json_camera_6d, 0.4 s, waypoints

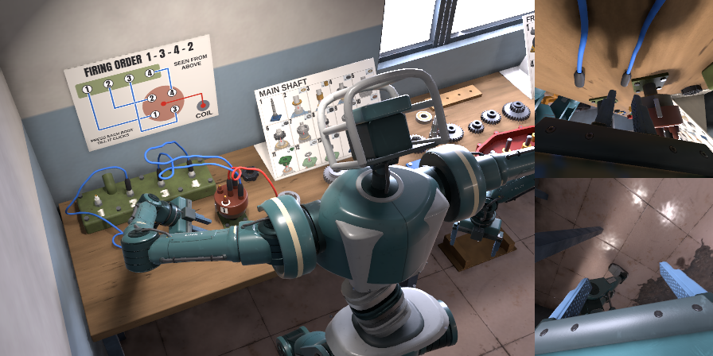R 621 206 1915, 4 71 70, 92 25 -30, 110. L -177 144 1852, 71 31 64, -6 -87 48, 26. Base. Camera 2211, -3 -71 -70
{"right": {"position": [0.621, 0.206, 1.915], "rotation": [0.390, -0.657, 0.645, 0.920, 0.251, -0.300], "gripper": 0.110}, "left": {"position": [-0.177, 0.144, 1.852], "rotation": [-0.705, 0.380, 0.599, -0.059, -0.873, 0.485], "gripper": 0.026}, "base": [0.000, 0.000, 0.000]}

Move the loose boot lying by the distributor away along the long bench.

{"right": {"position": [0.621, 0.206, 1.915], "rotation": [0.390, -0.657, 0.645, 0.920, 0.251, -0.300], "gripper": 0.110}, "left": {"position": [-0.148, 0.163, 1.893], "rotation": [-0.638, 0.529, 0.559, -0.089, -0.772, 0.629], "gripper": 0.026}, "base": [0.000, 0.000, 0.000]}
